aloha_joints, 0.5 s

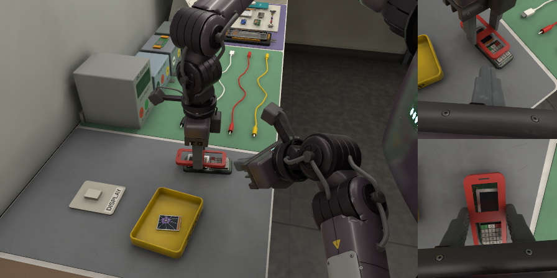R joints 103 58 -121 115 -69 -2 147, 410 -262 39, 0 0 -100, -4 -100 0, 47. L joints 29 14 -89 119 23 -70 28, 322 -186 87, 53 -55 -64, -72 -69 0, 0. Torso joints 696. Base. Camera 376 280 544, 2 -76 -65, -100 -4 1
[0.514, 0.240, -1.554, 2.082, 0.404, -1.218, 0.485, 0.00, 1.801, 1.010, -2.115, 2.006, -1.201, -0.037, 2.572, 0.43, 0.696, 0.000, 0.000, 0.000]

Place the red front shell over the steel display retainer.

[0.514, 0.240, -1.555, 2.081, 0.405, -1.217, 0.486, 0.00, 1.808, 1.053, -2.125, 2.059, -1.209, -0.057, 2.579, 0.34, 0.697, 0.000, 0.000, 0.000]
